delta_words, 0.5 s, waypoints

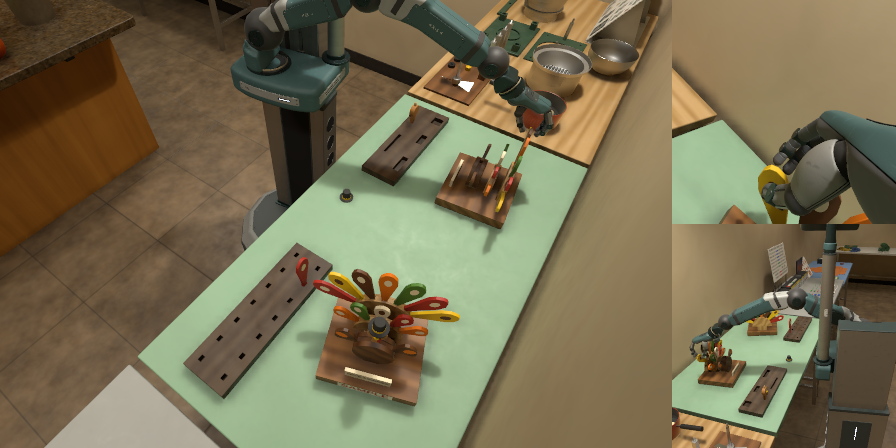R 550 731 890, 22 98 -2, 89 -21 -42, 24, tips 15 28 124, 21 66 125, 4 66 125. Base. Camera 920, 1 80 60, 100 -1 0

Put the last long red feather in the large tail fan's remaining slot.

R right 13 up 52 away 20 tipaway 22 cw 19 tipright 19 open 1t500499500i500500500m501500500 B500500500
